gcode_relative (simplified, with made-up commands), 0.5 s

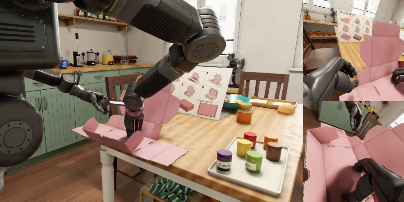R 418 0 16, 1 0 -100, 71 70 1, 76, tips 13 -1 124, 20 90 125, 4 90 125, -12 93 122, -27 94 107. L 498 239 71, -4 -71 -70, -100 6 0, 11, tips 15 -34 124, 21 -60 125, 4 -60 125, -12 -61 122, -28 -63 109. Base. Camera -186 -553 353, 78 58 -22, 60 -80 1

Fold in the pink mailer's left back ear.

T1 G91 G1 X0.7 Y-0.1 Z-0.4 A0.0 B0.0 C0.0 S75.2
T1 M100 (thumb) 0.0 -1.4 0.5
T2 G91 G1 X21.2 Y-31.1 Z-25.6 A0.1 B-0.3 C3.3 S11.6
